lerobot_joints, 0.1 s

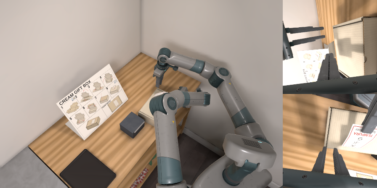R joints 98 25 -84 67 92 -98 -161, 751 -181 148, 6 3 -100, -41 91 0, 22. L joints 119 -21 -116 89 72 -97 41, 636 -145 166, 80 38 -47, -43 -19 -88, 0. Torso joints 584. Base. Camera 33 422 1182, 53 -34 -77, -54 -84 0
{"right_j1.pos": 98.5, "right_j2.pos": 24.6, "right_j3.pos": -84.4, "right_j4.pos": 67.3, "right_j5.pos": 92.3, "right_j6.pos": -97.6, "right_j7.pos": -161.1, "right_grip.pos": 17, "left_j1.pos": 118.6, "left_j2.pos": -21.1, "left_j3.pos": -115.6, "left_j4.pos": 88.8, "left_j5.pos": 71.5, "left_j6.pos": -96.9, "left_j7.pos": 41.3, "left_grip.pos": 0, "t1.pos": 584.0, "forward.pos": 0.0, "left.pos": 0.0, "turn_left.pos": 0.0}

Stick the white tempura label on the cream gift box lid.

{"right_j1.pos": 98.4, "right_j2.pos": 24.6, "right_j3.pos": -84.4, "right_j4.pos": 67.3, "right_j5.pos": 92.3, "right_j6.pos": -97.6, "right_j7.pos": -161.1, "right_grip.pos": 17, "left_j1.pos": 118.6, "left_j2.pos": -21.1, "left_j3.pos": -115.7, "left_j4.pos": 89.0, "left_j5.pos": 71.2, "left_j6.pos": -96.7, "left_j7.pos": 41.5, "left_grip.pos": 0, "t1.pos": 584.0, "forward.pos": 0.0, "left.pos": -0.1, "turn_left.pos": 0.0}
